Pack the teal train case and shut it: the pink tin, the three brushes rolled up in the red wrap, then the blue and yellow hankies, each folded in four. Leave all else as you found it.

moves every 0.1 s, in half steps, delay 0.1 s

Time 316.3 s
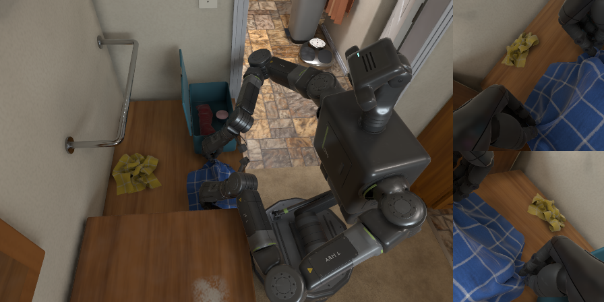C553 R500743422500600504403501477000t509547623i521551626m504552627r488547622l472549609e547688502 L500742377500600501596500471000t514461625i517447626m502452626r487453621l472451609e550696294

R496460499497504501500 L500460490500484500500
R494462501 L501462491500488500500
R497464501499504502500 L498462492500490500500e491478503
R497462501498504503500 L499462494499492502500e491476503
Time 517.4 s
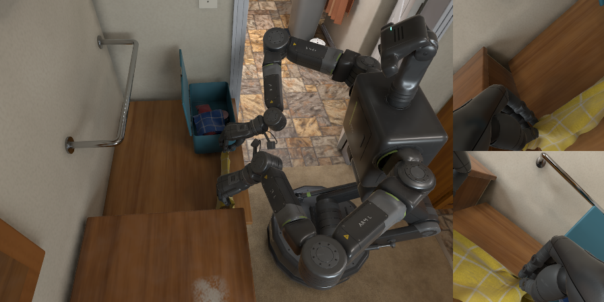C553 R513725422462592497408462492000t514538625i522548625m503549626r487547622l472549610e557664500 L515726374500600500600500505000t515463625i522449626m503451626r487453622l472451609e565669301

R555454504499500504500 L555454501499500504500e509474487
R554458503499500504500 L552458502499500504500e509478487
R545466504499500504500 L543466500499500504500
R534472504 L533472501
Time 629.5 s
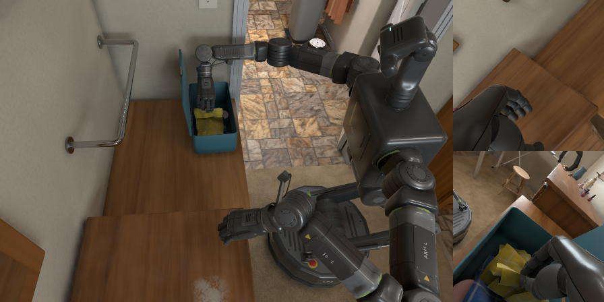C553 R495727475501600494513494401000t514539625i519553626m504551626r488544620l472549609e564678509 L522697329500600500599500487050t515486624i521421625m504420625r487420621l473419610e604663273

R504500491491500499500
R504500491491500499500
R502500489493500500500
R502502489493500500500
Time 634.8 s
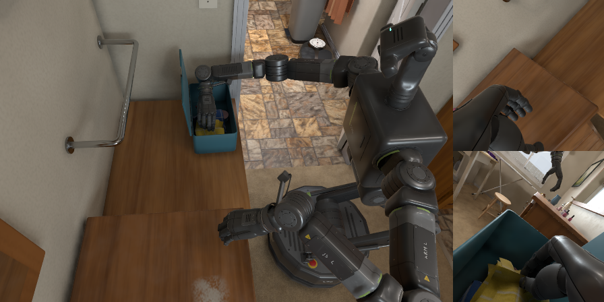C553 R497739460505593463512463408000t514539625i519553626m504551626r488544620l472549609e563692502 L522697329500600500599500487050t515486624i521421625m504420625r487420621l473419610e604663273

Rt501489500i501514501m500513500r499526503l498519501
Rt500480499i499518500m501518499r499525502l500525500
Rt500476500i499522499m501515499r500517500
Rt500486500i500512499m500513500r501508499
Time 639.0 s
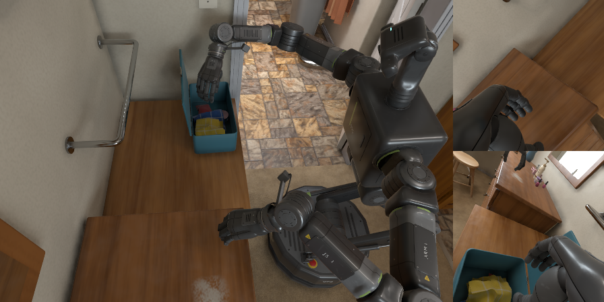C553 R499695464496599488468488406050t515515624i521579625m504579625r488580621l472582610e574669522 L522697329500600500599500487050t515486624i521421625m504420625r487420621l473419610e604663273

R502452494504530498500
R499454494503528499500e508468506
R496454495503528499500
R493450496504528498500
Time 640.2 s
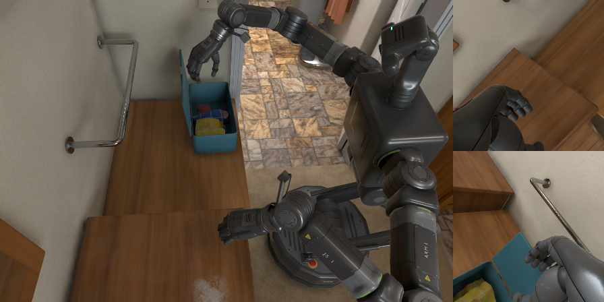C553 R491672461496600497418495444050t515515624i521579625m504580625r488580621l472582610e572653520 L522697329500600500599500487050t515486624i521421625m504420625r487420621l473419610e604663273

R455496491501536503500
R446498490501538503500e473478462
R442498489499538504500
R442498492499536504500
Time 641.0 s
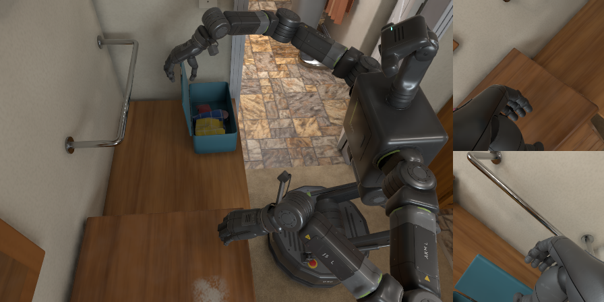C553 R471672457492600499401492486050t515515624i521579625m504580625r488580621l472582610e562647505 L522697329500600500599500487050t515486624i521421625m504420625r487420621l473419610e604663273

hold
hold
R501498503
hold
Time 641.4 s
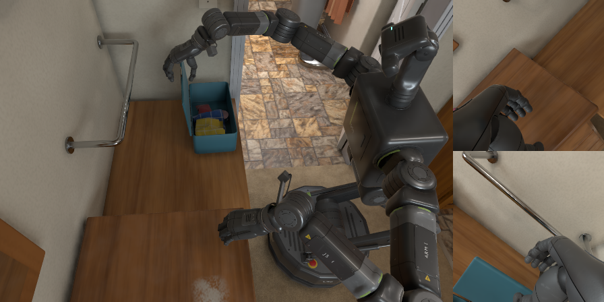C553 R471672457491600499401491487050t515515624i521579625m504580625r488580621l472582610e562647505 L522697329500600500599500487050t515486624i521421625m504420625r487420621l473419610e604663273

hold
R504516501
R507536500
R506554502
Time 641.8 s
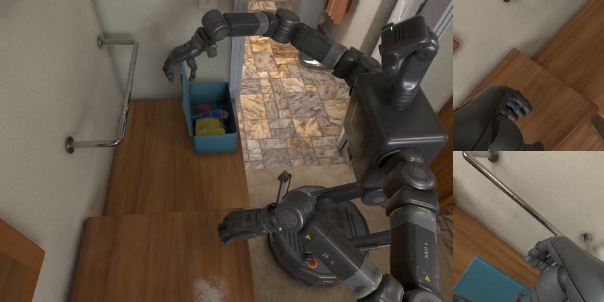C553 R471674457491600499401491487050t515515624i521579625m504580625r488580621l472582610e562648505 L522697329500600500599500487050t515486624i521421625m504420625r487420621l473419610e604663273

R506558502500498500500
R506554502e504520512
R506540502
R504520501
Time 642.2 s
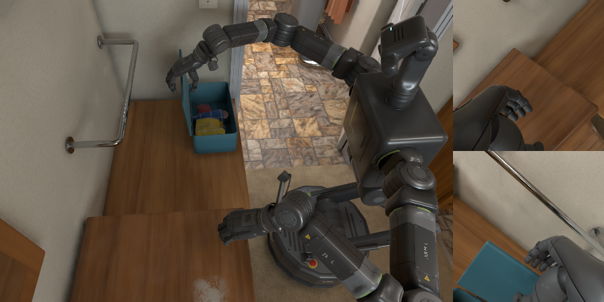C553 R472686457492600499401492486050t515515624i521579625m504580625r488580621l472582610e563653508 L522697329500600500599500487050t515486624i521421625m504420625r487420621l473419610e604663273

hold
hold
hold
R506498502t500506500i500495500m500495500r500495500l500497499
R511496502499500502500
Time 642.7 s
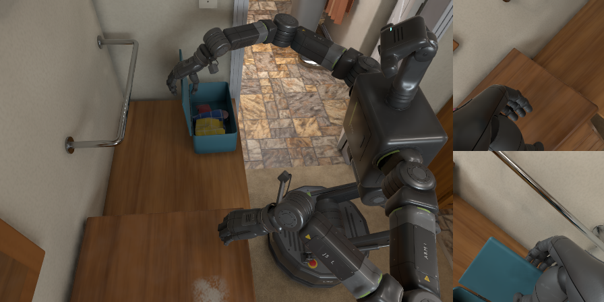C553 R472687457492600499401491487050t515515624i521579625m504579625r488580621l472582610e563654508 L522697329500600500599500487050t515486624i521421625m504420625r487420621l473419610e604663273

R512494503t500506500i500495500m500495500l500496500
R515494503498500503500t499500500i500500501m500501500r500496500l500495500
R515496503t500508499i500496500m500498500
R514496505501500503500t500501500i500497500m500497500l500498500
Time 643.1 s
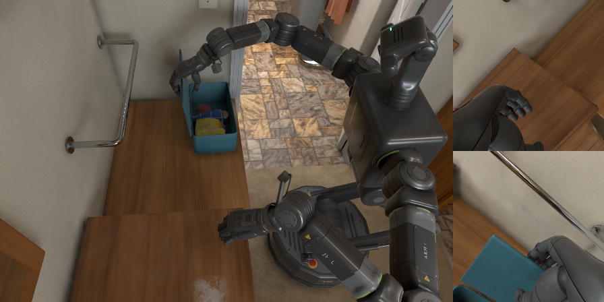C553 R475687457490599498401490487040t515520624i521575626m504575625r488574621l472576609e564654510 L522697329500600500599500487050t515486624i521421625m504420625r487420621l473419610e604663273

R512496503501500503500t501508499i500494499
R515496503t500498501i500499500
R515496503499502502500l500499500
R515494503499502504500
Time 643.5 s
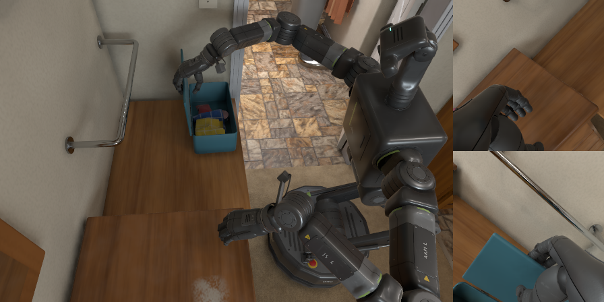C553 R477687458488599498402488487032t515525624i521572625m504572625r488573621l472575609e566654513 L522697329500600500599500487050t515486624i521421625m504420625r487420621l473419610e604663273

R515496503t500498500
R517496504
R515496503499500502500
R515498503
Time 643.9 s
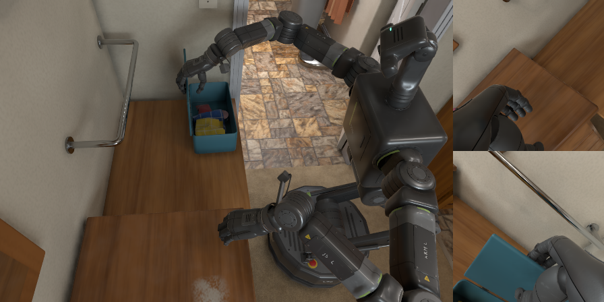C553 R479686458486599498402486487035t515522625i521572626m504572625r488573621l472574609e568655515 L522697329500600500599500487050t515486624i521421625m504420625r487420621l473419610e604663273

R515498503499500504500
R515498503
R515498503
R515498503499500502500i500499499m500499500
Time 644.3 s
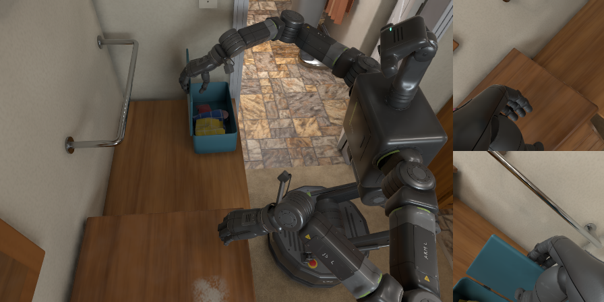C553 R482686458484599498402484487036t515522624i521572626m504572625r488573621l472574609e570655517 L522697329500600500599500487050t515486624i521421625m504420625r487420621l473419610e604663273

R515498503499500504500
R515500503
R515500503m500498500
R515500503499500502500
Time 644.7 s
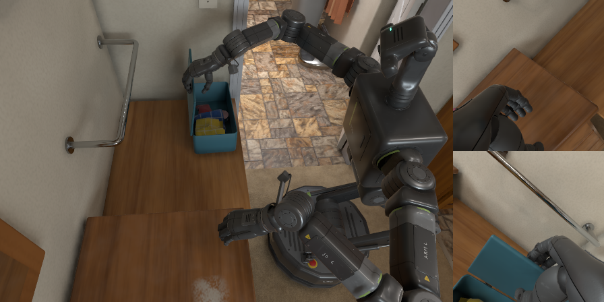C553 R484687459482598498402482487036t515522624i521572625m504572626r488573621l472574609e572656519 L522697329500600500599500487050t515486624i521421625m504420625r487420621l473419610e604663273

R515498503499500504500i500499500
R515498503499500504500
R515500503
R515500503498500503500
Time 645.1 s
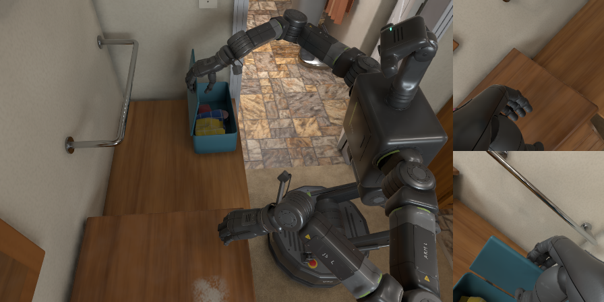C553 R487687459480598497403480488035t515522624i521572625m504572626r488573621l472574609e574656521 L522697329500600500599500487050t515486624i521421625m504420625r487420621l473419610e604663273

R515500503499500504500i500499501m499499499
R513500502e510496510
R513500502501500503500
R515502503499500504500m500499499
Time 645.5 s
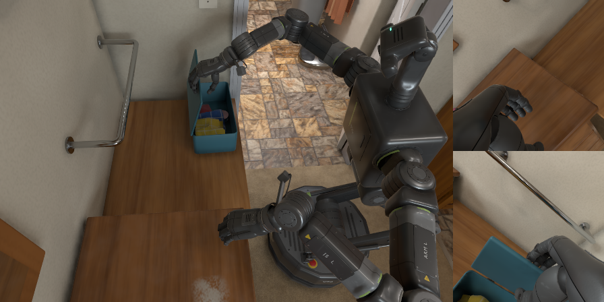C553 R489687459478597497403478488035t515522624i521572626m503572625r488573621l472574609e576657523 L522697329500600500599500487050t515486624i521421625m504420625r487420621l473419610e604663273

R514502505
R514502505498500503500
R513502502499500504500i500499499m501499500
R513502502
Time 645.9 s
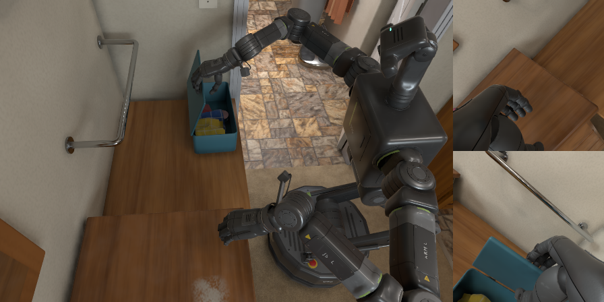C553 R492688460475597496404475488035t515522624i521572626m503572625r488573621l472574609e578657525 L522697329500600500599500487050t515486624i521421625m504420625r487420621l473419610e604663273

R513502502501500503500
R515504503499500504500
R515504503
R513502502498500503500
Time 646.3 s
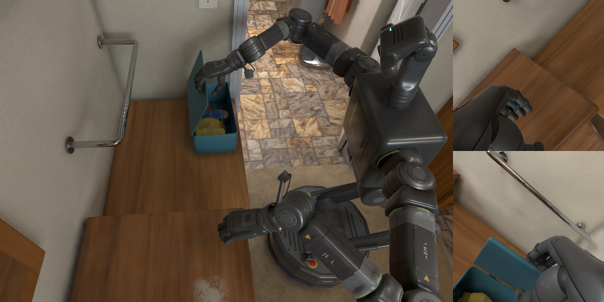C553 R494689460472596496405472488035t515522624i521571625m504572625r488573621l472574609e580658527 L522697329500600500599500487050t515486624i521421625m504420625r487420621l473419610e604663273

R513502502499500504500
R513504502
R513504502501500503500m500499500
R513504502499500504500
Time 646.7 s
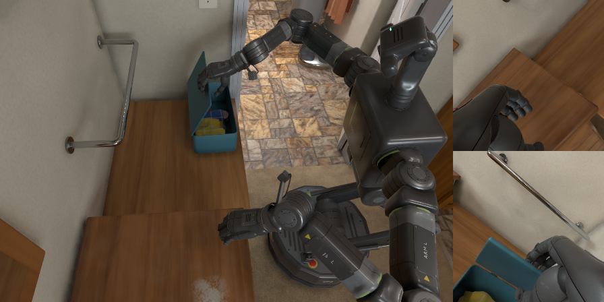C553 R496690460470595496405470488035t515522624i521571625m504572625r488573621l472574609e582659529 L522697329500600500599500487050t515486624i521421625m504420625r487420621l473419610e604663273

R513504502
R513504502499500504500
R512504503
R512506503499500504500
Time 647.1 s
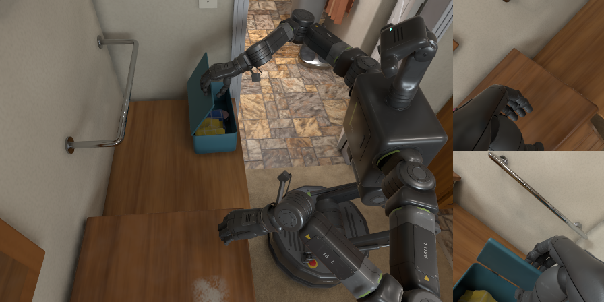C553 R498691461467594496406467488035t515522624i521571625m504571625r488573621l472574609e583661530 L522697329500600500599500487050t515486624i521421625m504420625r487420621l473419610e604663273

R513506502m500500501
R513506502499500504500i500500501
R513506502
R511506502498500503500
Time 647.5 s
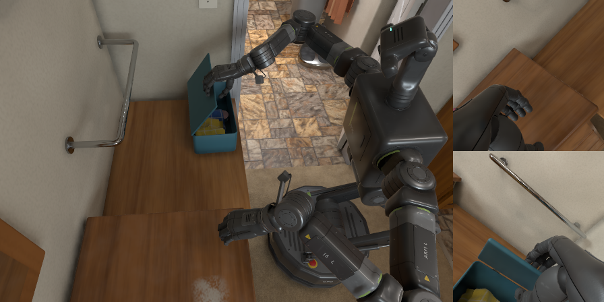C553 R500693461465593495407464488035t515522624i521572626m504572626r488573621l472574609e585662531 L522697329500600500599500487050t515486624i521421625m504420625r487420621l473419610e604663273

R511506502
R513506502499500504500i500500499m500500499
R513506502
R511506502501500503500
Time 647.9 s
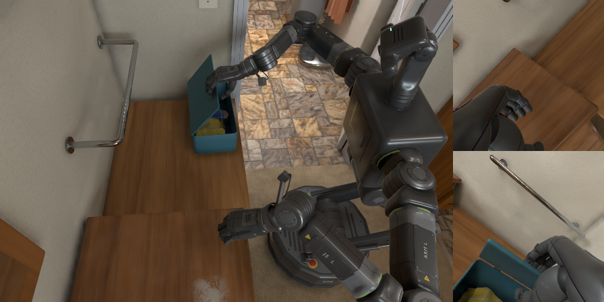C553 R503694461462592495408462489035t515522624i521572626m504572626r488573621l472574609e587663533 L522697329500600500599500487050t515486624i521421625m504420625r487420621l473419610e604663273

R511504502501500503500
R512506501499500504500m500499500
R512506501i500499500
R511508502
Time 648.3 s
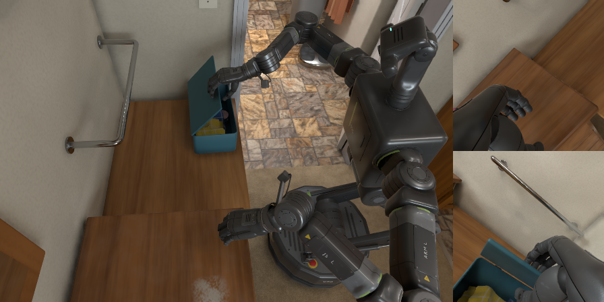C553 R504696461460592495409460489036t515522624i521572625m504572625r488573621l472574609e589664534 L522697329500600500599500487050t515486624i521421625m504420625r487420621l473419610e604663273

R511506502499500502500
R512506501499500504500
R511506502m500499500
R511508502501500503500
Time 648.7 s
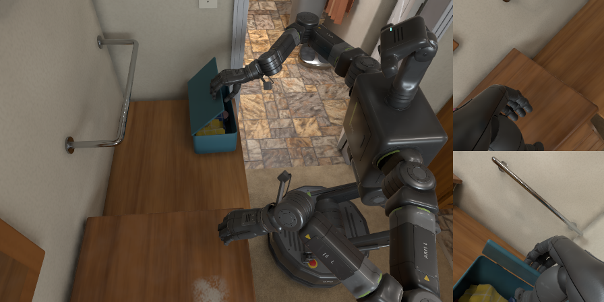C553 R506697462458591494410458489035t515522624i521572625m504572625r488573621l472574609e591666535 L522697329500600500599500487050t515486624i521421625m504420625r487420621l473419610e604663273

R511508502501500503500
R512508501498500503500
R511508502498500503500
R511508502
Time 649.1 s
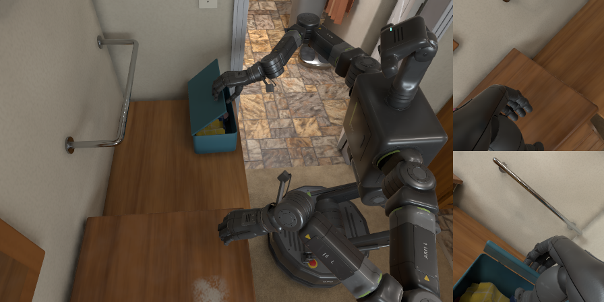C553 R508699462457590494411456489035t515522624i521572625m504572625r488573621l472574609e592667535 L522697329500600500599500487050t515486624i521421625m504420625r487420621l473419610e604663273

R511508502501500503500
R509508501
R509508501m499500499
R511508502501500503500
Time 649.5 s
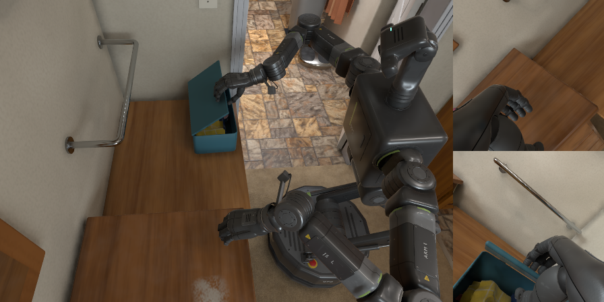C553 R509701462455589494412455489035t515522624i521572625m504571625r488573621l472574609e594668536 L522697329500600500599500487050t515486624i521421625m504420625r487420621l473419610e604663273

R511508502e506498502
R509508501499500502500
R509506501499500502500m501500501
R511510502501500503500
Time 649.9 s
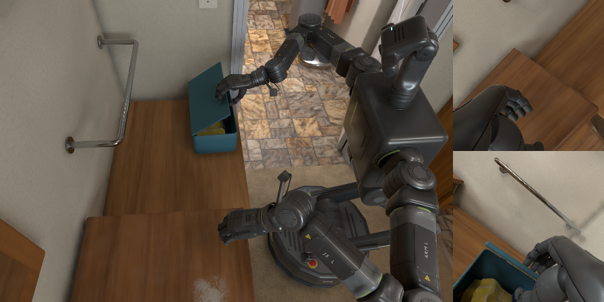C553 R511703462454588494412453489035t515522624i521572625m503572624r488573621l472574609e595668537 L522697329500600500599500487050t515486624i521421625m504420625r487420621l473419610e604663273

R509508501
R509508501499500502500
R509508501499498502500
hold
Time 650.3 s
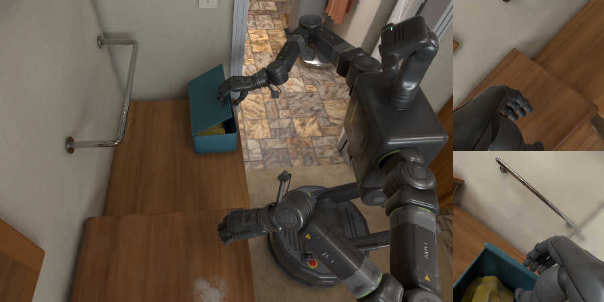C553 R512705463453588494413452489035t515522624i521572625m504572625r488573621l472574609e596669537 L522697329500600500599500487050t515486624i521421625m504420625r487420621l473419610e604663273

R503500499499500502500
hold
hold
R504498501502500497500t500499500i500501500m500501500r500501500l500501500
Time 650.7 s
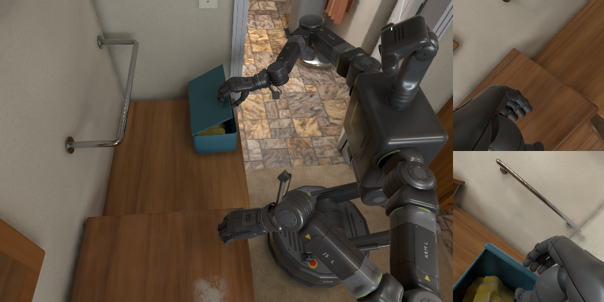C553 R513706462452587493413451489035t515522624i521572625m504572625r488573621l472574609e597670538 L522697329500600500599500487050t515486624i521421625m504420625r487420621l473419610e604663273

R506498502502500494500t500493500i500507500m500507500r500506500l500507500
R509498501501500491500t500488500i500512500m500512500r500512500l500511500
R511498502501500491500t500484500i500516500m500516500r500514500l501512500
R511498502502500489500t500482500i500517500m500517500r500517500l501512498
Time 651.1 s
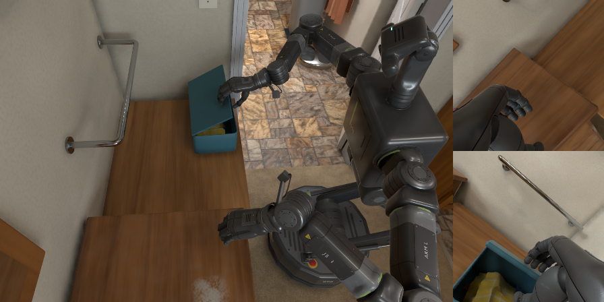C553 R514706463456590494411456488052t515514625i521580625m504581626r488581622l472583609e597669537 L522697329500600500599500487050t515486624i521421625m504420625r487420621l473419610e604663273

R511498502502500487500t500486500i500514500m500513500r500514500l501510498
R511498502502500487500i500508500
R512498503502500487500l500504499
R513498502502500487500l499503499
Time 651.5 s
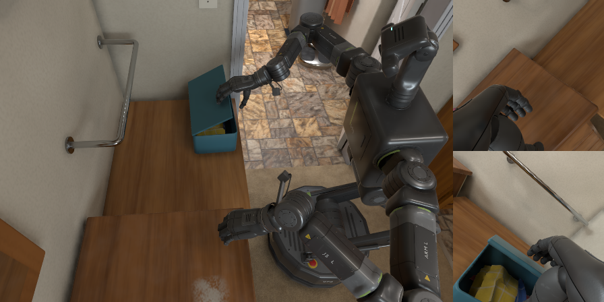C553 R516706463464593495408464488084t515497625i521597625m504596626r488597622l473595607e596668537 L522697329500600500599500487050t515486624i521421625m504420625r487420621l473419610e604663273

R513498502502500487500
R512498501502500489500
R512498501502500489500
R511498502502500489500
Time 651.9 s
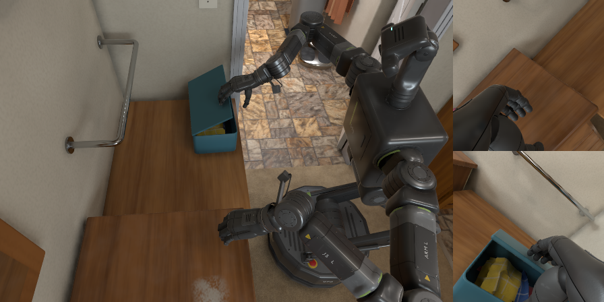C553 R519706463472596497405472487085t515497625i521597626m504597626r488597622l472597606e596666537 L522697329500600500599500487050t515486624i521421625m504420625r487420621l473419610e604663273

R509498501501500491500
R509500501501500491500
hold
hold
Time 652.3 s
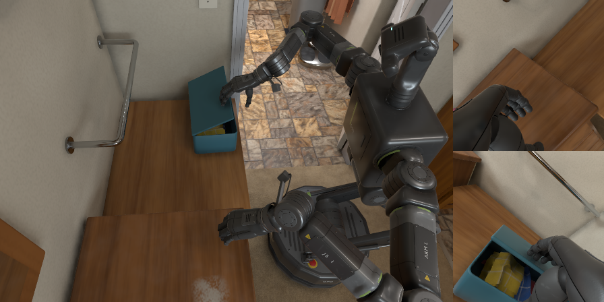C553 R521707464479598498403479487085t515497625i521597626m504597626r488597622l472597606e595665537 L522697329500600500599500487050t515486624i521421625m504420625r487420621l473419610e604663273

hold
R503500502501500498500
R506502502499500497500
R507504500499500497500
R509506501499500497500
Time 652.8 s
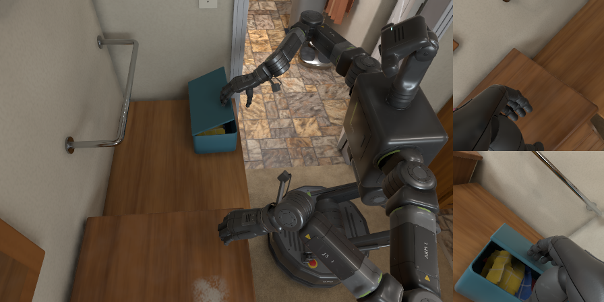C553 R521707464480598498403480487085t515497625i521597626m504597626r488597622l472597606e595665537 L522697329500600500599500487050t515486624i521421625m504420625r487420621l473419610e604663273

R509508501501500496500
R508508503
R509508501499500497500
R509508501499500497500
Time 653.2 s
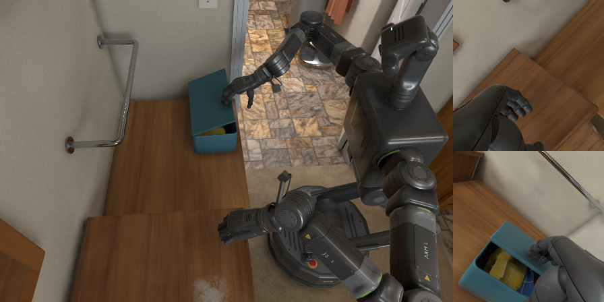C553 R523709464483598498402482487085t515497625i521597626m504597626r488597622l472597606e595665537 L522697329500600500599500487050t515486624i521421625m504420625r487420621l473419610e604663273

R509510501501500496500m500500499
R509510501
R507508500
R506508502499500497500
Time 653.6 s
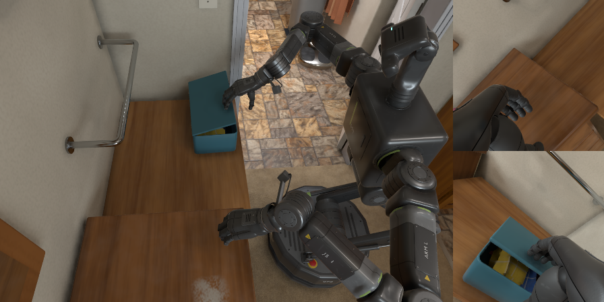C553 R524711464485599498402485487085t515497625i521597625m504597625r488597622l472597606e596666537 L522697329500600500599500487050t515486624i521421625m504420625r487420621l473419610e604663273

R506508502m500500501
R506510502501500498500
R507510500501500498500
R507510500
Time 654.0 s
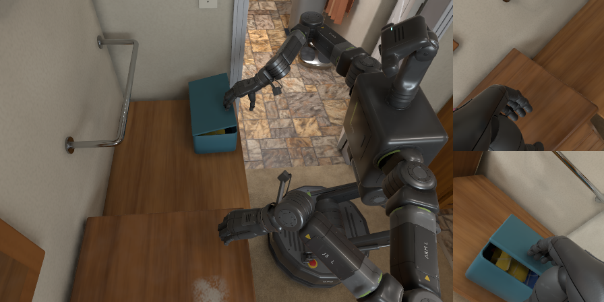C553 R525714464486599498402486487085t515497625i521597625m504597625r488597622l472597606e596667537 L522697329500600500599500487050t515486624i521421625m504420625r487420621l473419610e604663273

R506508502499500497500e502494501
R506508502
R504508501501500498500
R504510501501500498500
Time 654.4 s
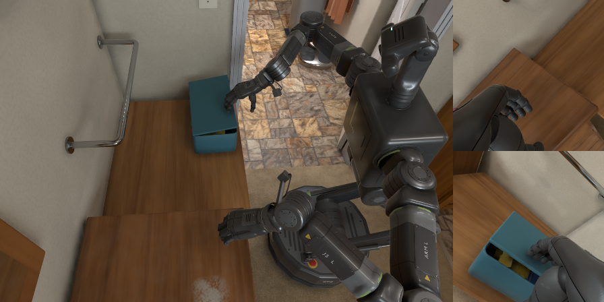C553 R526716464488599498402488487085t515497625i521597626m504597626r488597622l472597606e596666537 L522697329500600500599500487050t515486624i521421625m504420625r487420621l473419610e604663273

R504510501
R504510501499500497500
R506510502m500499499
R504510501
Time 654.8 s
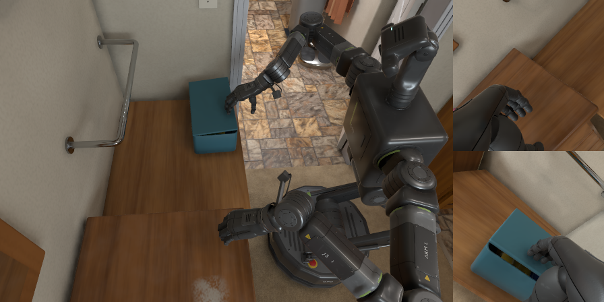C553 R527718464489599499401489487085t515497625i521597626m504597626r488597622l472597606e596667537 L522697329500600500599500487050t515486624i521421625m504420625r487420621l473419610e604663273

R504510501
R504510501
R503510502
R502510501
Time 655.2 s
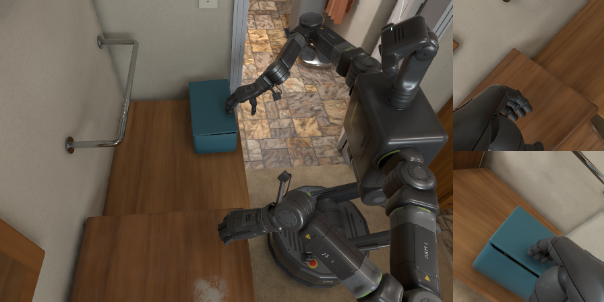C553 R527721465490599499401490487085t515497625i521597626m504596625r488597622l472597606e596668537 L522697329500600500599500487050t515486624i521421625m504420625r487420621l473419610e604663273

R502510501m500500501
R503510499
R504510501
R502498501500500500500
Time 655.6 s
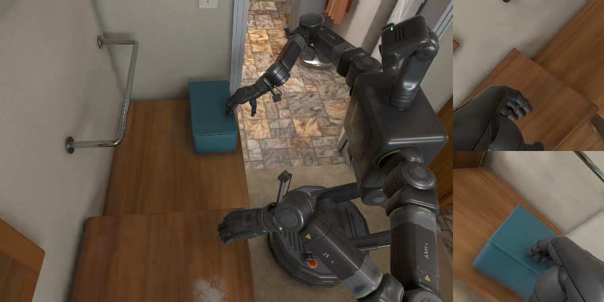C553 R527722465489599499402489487085t515497625i521597626m504596625r488597622l472597606e596668537 L522697329500600500599500487050t515486624i521421625m504420625r487420621l473419610e604663273

R500498500499500497500m500500501
hold
hold
R502500501
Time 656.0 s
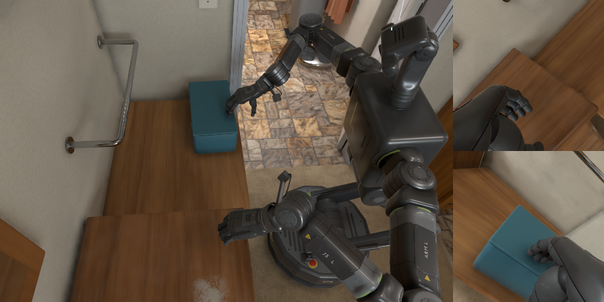C553 R527722465489599498401489487085t515497625i521597626m504596625r488597622l472597606e596669537 L522697329500600500599500487050t515486624i521421625m504420625r487420621l473419610e604663273

Rm500501500
R502498501501500498500t500498500i500502500m500503500r500502500l500502499
R503486499501500496500t500492499i500506500m500510500r500507500l500506497
R501470498501500496500t500491499m500513500l500507496
R499454497501500496500i500506499m500508500r500506500
R502446497502500494500m500502500r500504500
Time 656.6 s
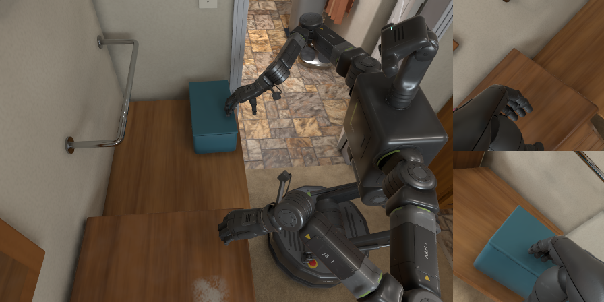C553 R527719465491600499401491487096t515490624i521603625m504605626r488603622l472602604e596667537 L522697329500600500599500487050t515486624i521421625m504420625r487420621l473419610e604663273

R504442493501500491500m500498500
R507442490501500491500
R512440486502500489500
R517436482502500489500
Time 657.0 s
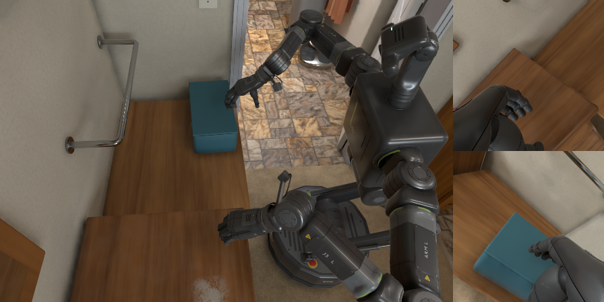C553 R528708463496600500401496487096t515488623i521605625m504607626r488607622l473602604e594663536 L522697329500600500599500487050t515486624i521421625m504420625r487420621l473419610e604663273

R521438480501500488500e479466485
R522442479501500488500e479466485
R520450482501500491500e480472484
R516462487502500494500e486476488
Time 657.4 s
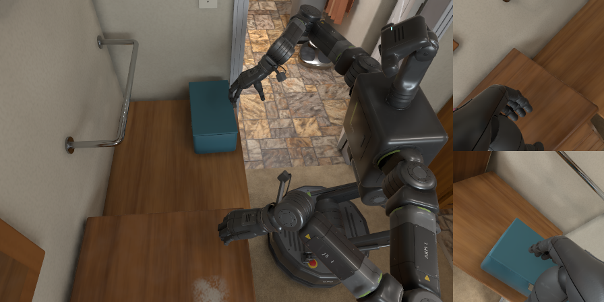C553 R532696459504600501401504487096t515488623i521605625m504606626r488607622l473602604e589657533 L522697329500600500599500487050t515486624i521421625m504420625r487420621l473419610e604663273

R509476494501500496500e491486492
hold
R503498499
hold
